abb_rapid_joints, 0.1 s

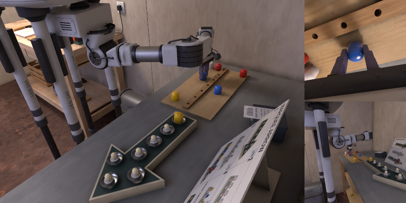R joints 1 95 -96 103 -86 83 -61, 560 387 35, 0 0 -100, -29 -96 0, 35. Torso joints 611. Base. Camera 831 -654 597, -42 72 -56, 89 46 -7
MoveAbsJ [1.0,95.3,-96.1,103.4,-86.2,82.7,-61.2], vmax, fine, tool0;
g_MoveTo 34.6;
Set_torso [611.1];
Set_base [0.0,0.0,0.0];

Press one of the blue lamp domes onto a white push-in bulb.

MoveAbsJ [1.0,95.8,-95.6,103.4,-85.6,83.1,-61.3], vmax, fine, tool0;
g_MoveTo 0.0;
